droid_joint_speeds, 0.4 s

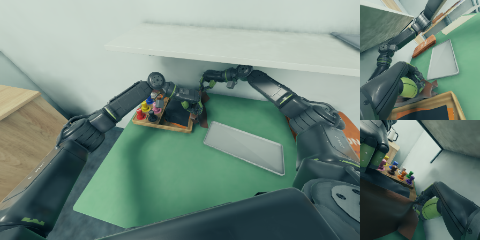R joints 65 53 -59 75 110 -45 -44, 625 -255 101, 27 30 -91, 62 67 41, 0, tips 22 37 123, 24 51 126, 5 39 121, -10 43 56, -22 41 51. L joints 70 5 -68 69 108 -61 -54, 462 -170 94, -8 -35 -93, 21 91 -36, 0, tips 21 -47 120, 23 -61 124, 6 -42 123, -10 -43 56, -22 -42 51. Torso joints 336. Base. Head -12 50. Camera 99 -19 500, 63 -13 -77, -21 -98 0

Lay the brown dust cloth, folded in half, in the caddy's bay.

[0.11, -0.19, -0.15, -0.09, -0.17, 0.03, 0.18, 1.00, 0.000, 0.000, 0.000, 0.000, 0.000, 0.000, 0.000, 0.000, 0.000, 0.000, 0.000, 0.000, 0.000, 0.000, 0.000, 0.04, 0.09, -0.03, -0.04, 0.01, -0.13, -0.08, 1.00, 0.000, 0.000, 0.000, 0.000, 0.000, 0.000, 0.000, 0.000, 0.000, 0.000, 0.000, 0.000, 0.000, 0.000, 0.000, -0.001, 0.000, 0.000, 0.000, 0.00, 0.00]
